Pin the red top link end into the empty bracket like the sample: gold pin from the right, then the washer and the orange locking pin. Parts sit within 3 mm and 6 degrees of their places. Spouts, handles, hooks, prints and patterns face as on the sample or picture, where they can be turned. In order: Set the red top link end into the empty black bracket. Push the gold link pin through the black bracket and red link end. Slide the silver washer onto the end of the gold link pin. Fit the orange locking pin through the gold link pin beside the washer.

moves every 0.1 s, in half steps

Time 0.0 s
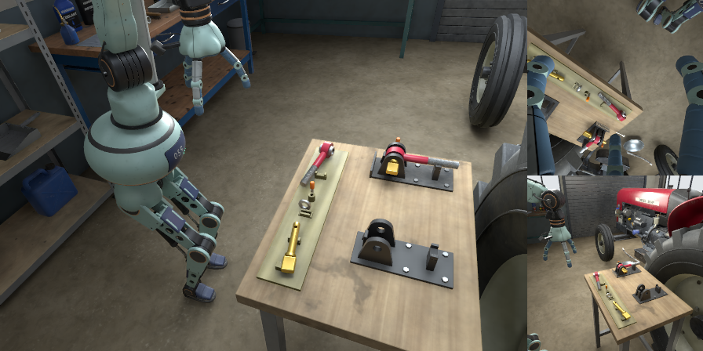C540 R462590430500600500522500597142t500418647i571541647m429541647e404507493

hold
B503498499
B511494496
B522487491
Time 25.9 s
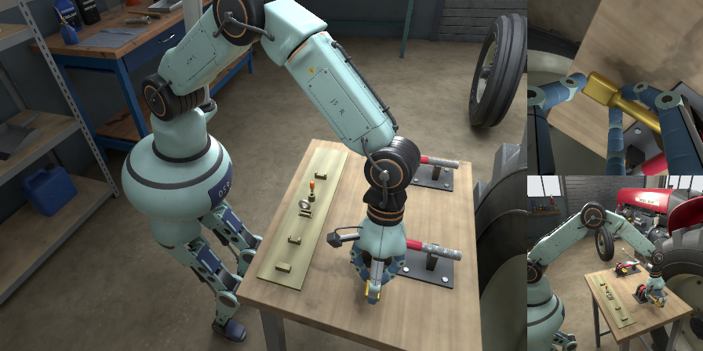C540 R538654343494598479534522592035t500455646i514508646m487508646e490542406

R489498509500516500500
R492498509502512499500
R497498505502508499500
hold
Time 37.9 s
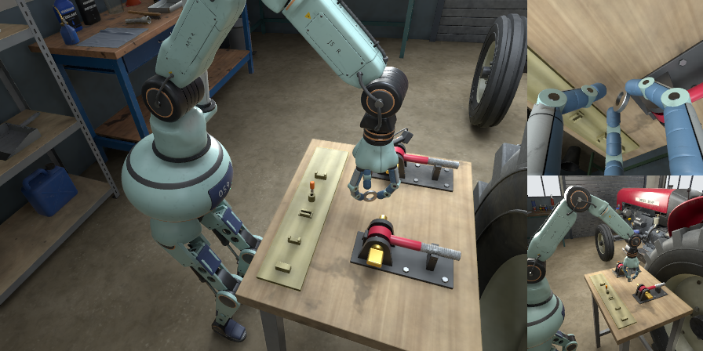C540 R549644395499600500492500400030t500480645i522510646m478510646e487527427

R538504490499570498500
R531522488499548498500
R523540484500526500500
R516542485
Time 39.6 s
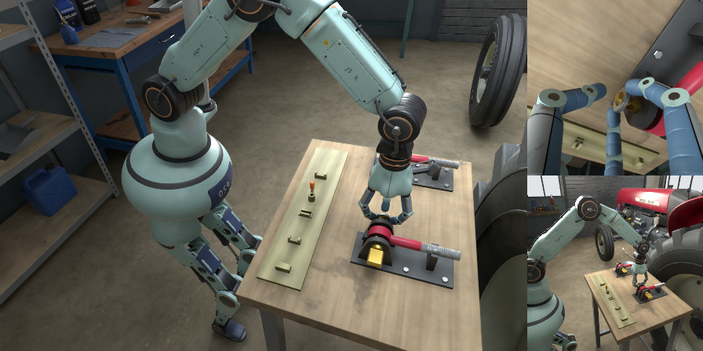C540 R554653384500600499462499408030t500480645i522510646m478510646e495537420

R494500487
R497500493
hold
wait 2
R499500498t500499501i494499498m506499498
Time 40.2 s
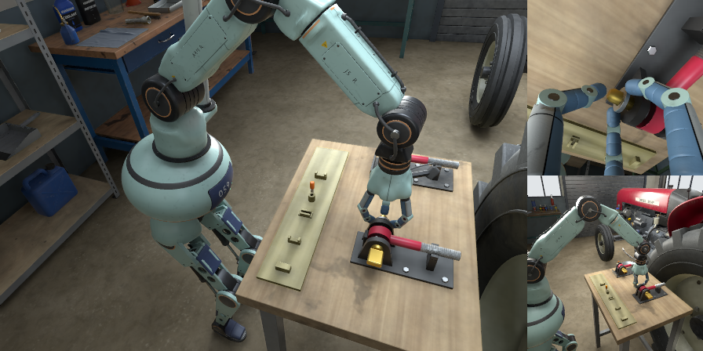C540 R553653382500600499462499408030t500480645i522510646m478510646e494537419

Rt500495501i499502499m502502499
Rt500490502i504505500m496505500
R501500502498502501500t500490501i506506500m495505500
R503502507491502505500i506505500m495505500
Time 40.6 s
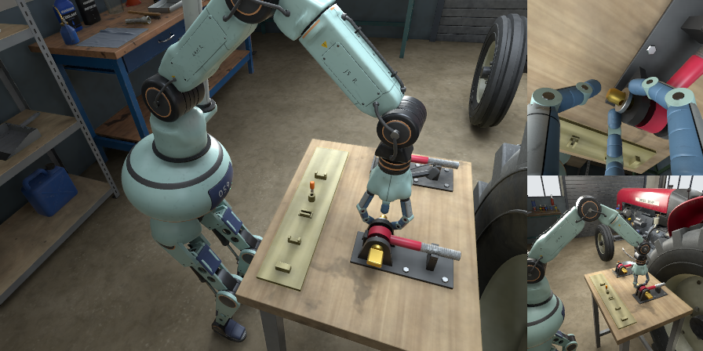C540 R553653382500600499461499408041t500471647i525514646m475514646e494537419

R506502513485500507500t500497500i504503500m496503500
R508502517481500508500i501501500m498501500
R507504515479500509500
R504504512483500508500
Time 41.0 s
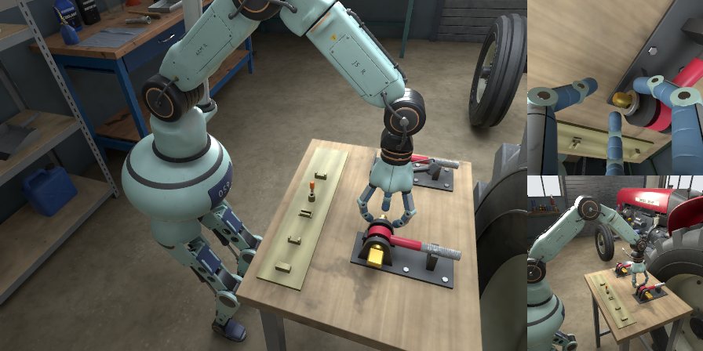C540 R554654385494599486462484409049t500468647i528516646m471516646e497537424

R503502507491500505500t500506500i495498500m505497500
Rt500512500i490494500m510494500
R499500498i490495500m510494500
R496500495t500503499i496498499m504498499
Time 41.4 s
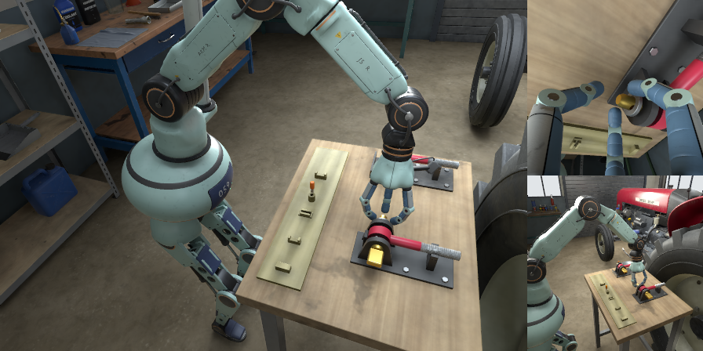C540 R555654386492598482462480410030t500478647i521512647m479512647e498537425

R497500493t500502500i497498500m503498500
R497500490t500503499i497498499m503498499
R496500488t500499500i501500500m499501500
R494500489i501501500m499501500
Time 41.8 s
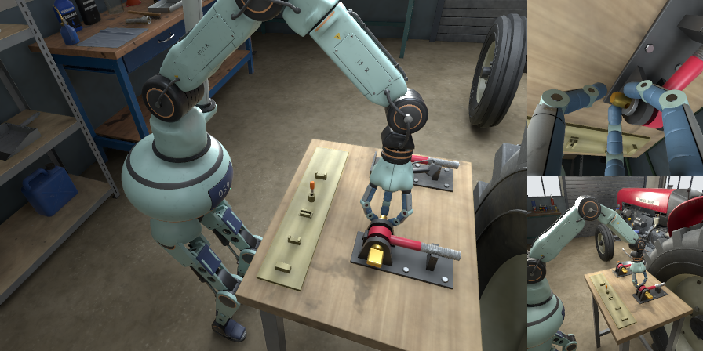C540 R554654383492598482462480410025t500480646i518510646m482510646e498538424

R495500491t500498501m499501501
hold
Ri500501501
hold
Rm500501500
R500498500
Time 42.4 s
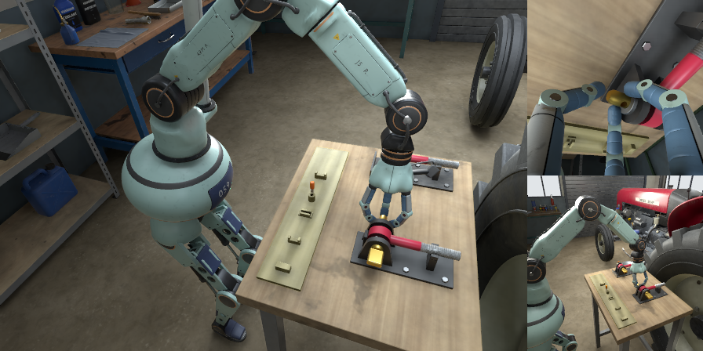C540 R553654382492598482462480410027t500478647i519510646m481510647e497537424

R503488503i501502501
R502476509500498500500t500501500i499501500m501500500
R495468517501488502500t500505498i495497498m505497498
R488468523504476505500t500506498i492495497m507496497
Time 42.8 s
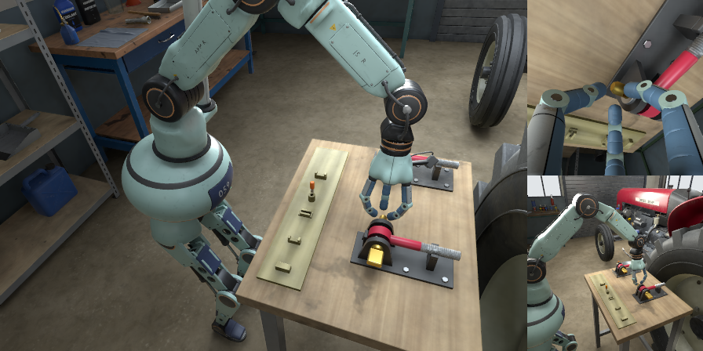C540 R553649385492598482468480407022t500481646i516510646m484509646e495535426

R475480530508456507500t500499500i500499500m499500500
R462492536511438507500t500501500i498499500m502499500
R450498543512422508500t500498501i503502501m498501502
R444498548513412510500i502501501m499501501
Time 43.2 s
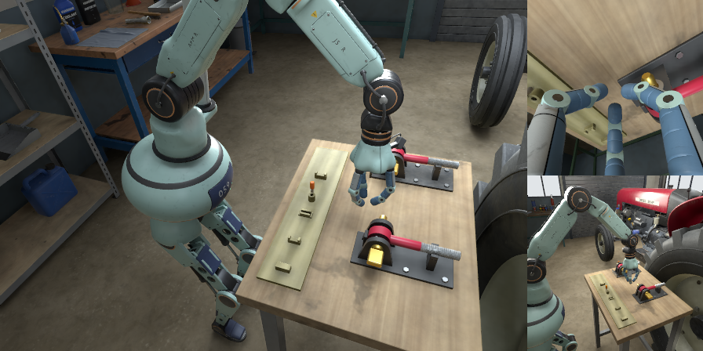C540 R544647393495599486518487402020t500481646i515509646m484509646e489528429

R443498551513408510500
R442500549513408507500
R442500549513406507500
R442498549512406506500
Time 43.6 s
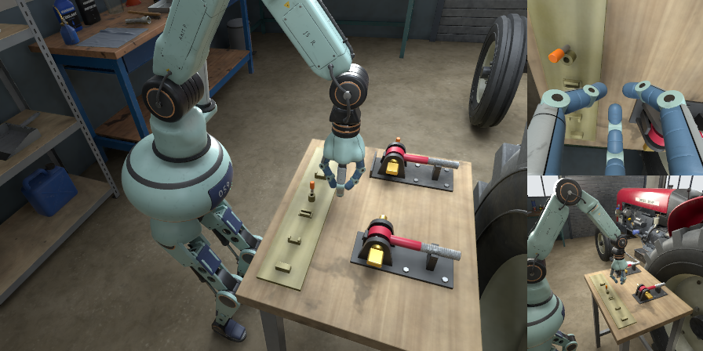C540 R531647405497600492578497437022t500481646i516509646m483510646e480520433

R444498548511408504500
R445498547511410501500
R451498542508420501500
R459500533507436499500
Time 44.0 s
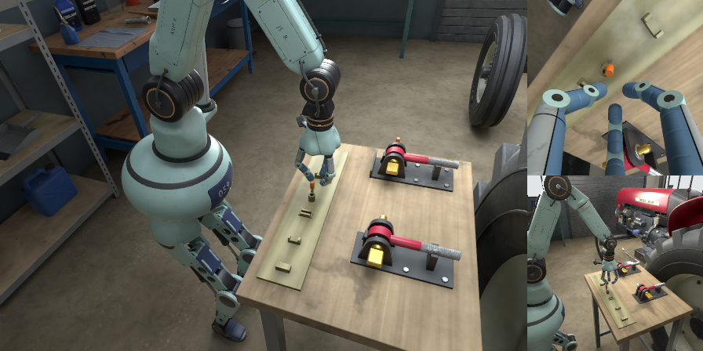C540 R520646415500600498600500495022t500481646i516509647m483510646e471515437

R473500521506456501500
R484500513503472500500
hold
hold
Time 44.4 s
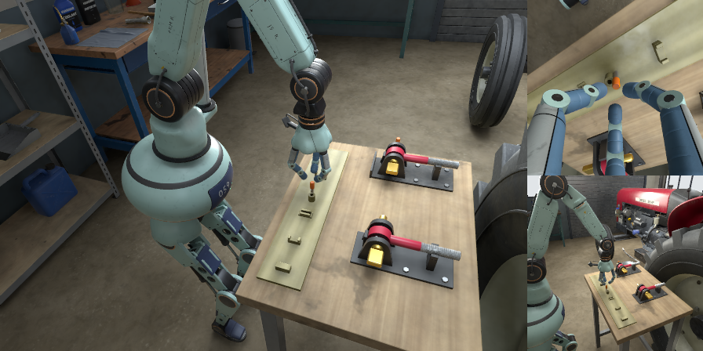C540 R517646417500600500599500512022t500481646i516509647m483510646e468514438

R500500500
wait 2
R501508502501498502500
R503516500
R503524500
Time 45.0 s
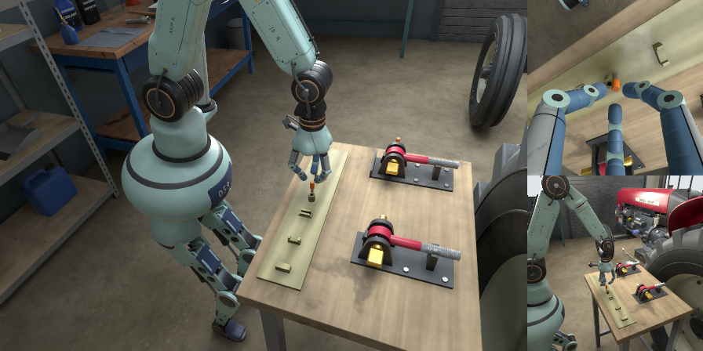C540 R517648417499600500599500513022t500481646i516509647m483510646e470514438

R500530500
R500526500
R500520500
hold
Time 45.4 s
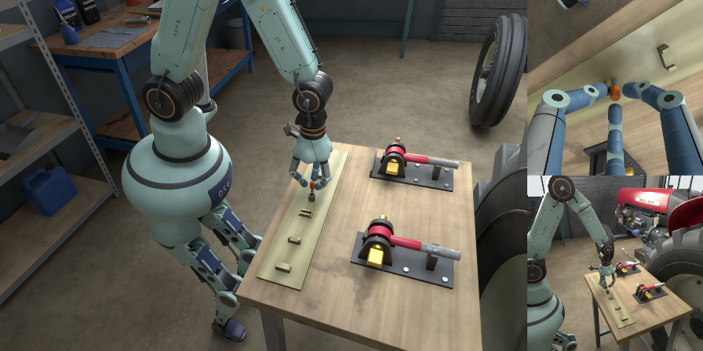C540 R517653417499600500599501513022t500481646i516509647m483510646e474517436

hold
R500500500t500504500i496498500m504498500
hold
Rt500504500i496498500m504498500
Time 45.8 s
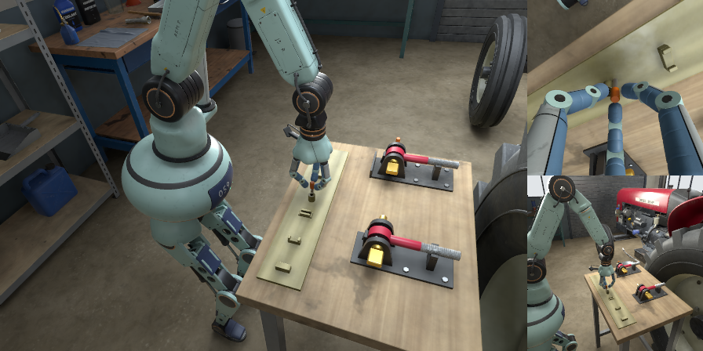C540 R517654417499600500599500513017t500483646i514508647m486508647e475517436

Rt500504500i495498500m504497500
Rt500504500i496498500m504497500
Rt500504500i495497500m504497500
Rt500500499i499499500m501500500
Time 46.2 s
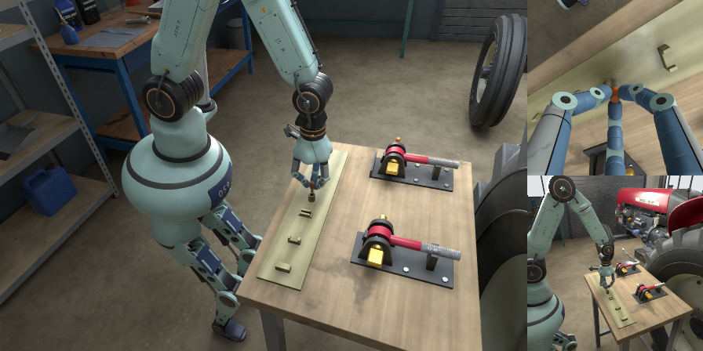C540 R517654417500600500599500513009t500487647i510506647m489506647e475517436

Rt500503498i495497497m505497497
Rt500506496i491495494m509495494
Rt500509496i489494493m511494493
hold
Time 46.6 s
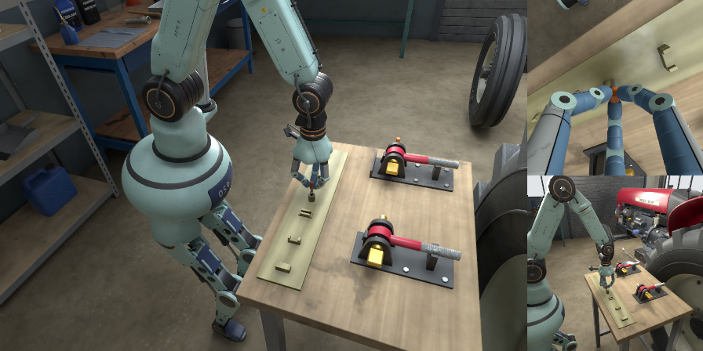C540 R517654417499600500599500513007t500488646i509505646m490505646e475517436

hold
R500490500
R500476500
R500464500
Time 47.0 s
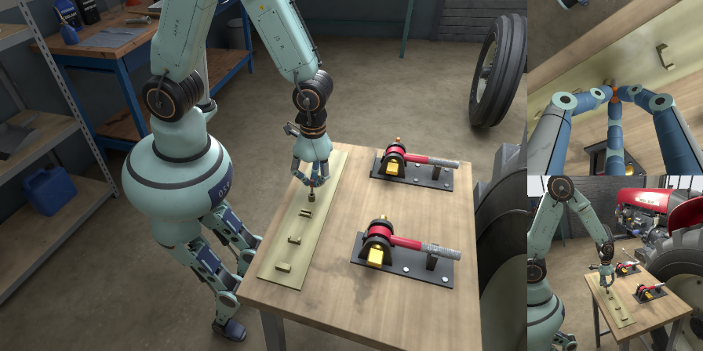C540 R517651417499600500599501513007t500488646i509505646m490505646e473516437

R502458499
R508450491
R519446479
R539460459
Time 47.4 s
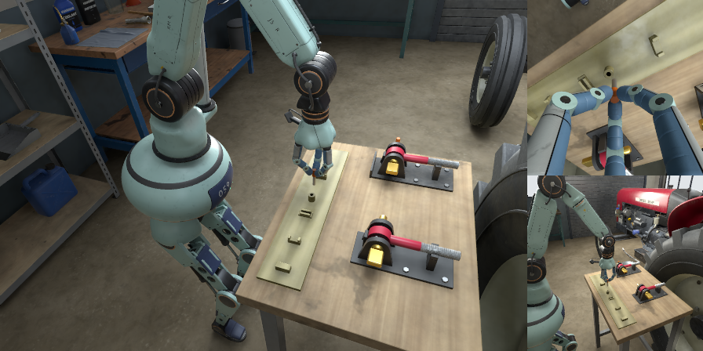C540 R519642416500600500599500513007t500488646i509505646m490505646e466513439

R556478439
R572490424
R579494416
R582496414500500500500
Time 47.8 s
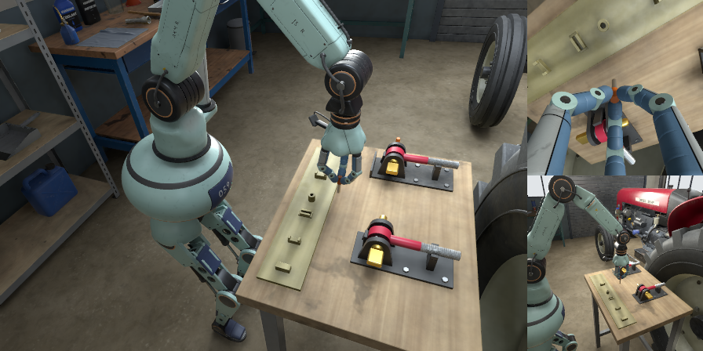C540 R534637399499600501599501513007t500488646i509505646m490505646e476518432

R579496416
R569498426500500500500
R560498437
R541498455
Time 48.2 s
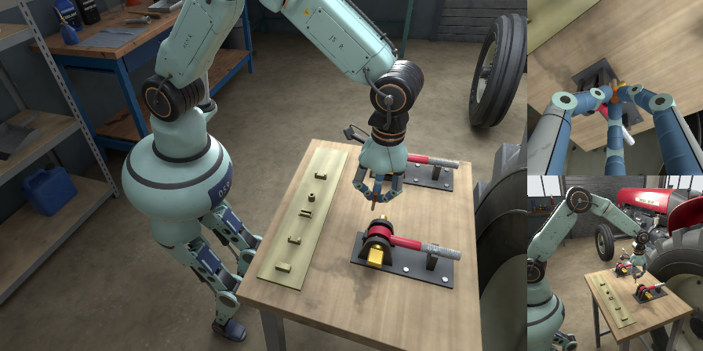C540 R549637383498600502599502513006t500488646i509505646m490505646e487529422

R523498474
R510498490
R503500497
hold
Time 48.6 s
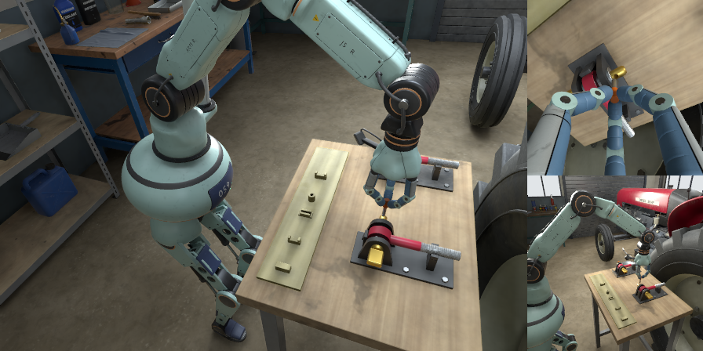C540 R552636379499600501599501513006t500488646i509505646m490505646e489531421

hold
R501508502
R503518503500500497500
R501522502
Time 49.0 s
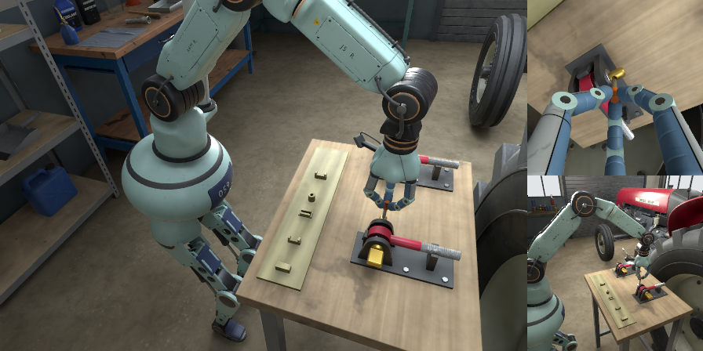C540 R553639380500600501599500513006t500488646i509505646m490505646e489532420

R500522500i490493494m509494495
R498522501
R498522501499500498500
R498518501
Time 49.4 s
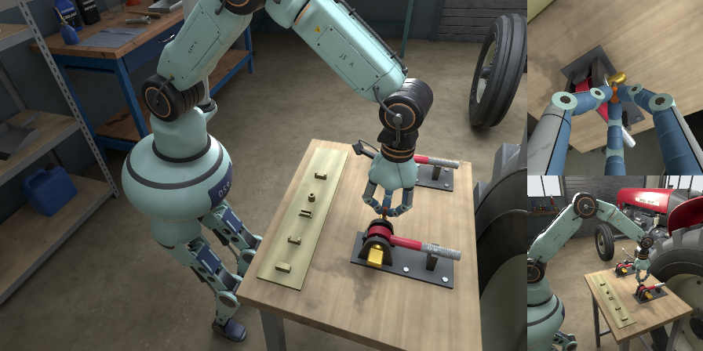C540 R553644380501600501599499513007t500488646i509505646m490505646e490533420

R498516501499500496500
R498514501498500494500
R496512501497500493500
R498510501497500493500
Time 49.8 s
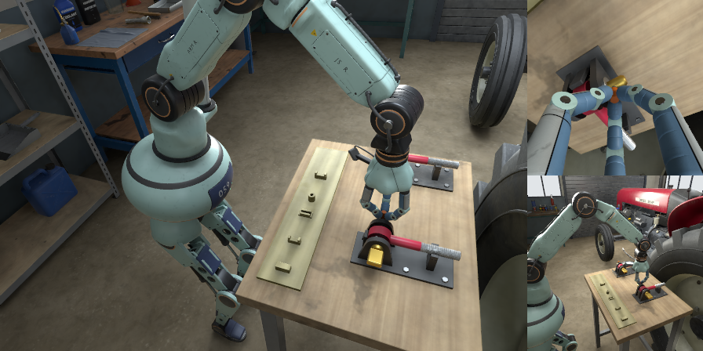C540 R552647380505600499599495513007t500488646i509505646m490505646e490533420

R498508501
hold
R500502500
hold
hold
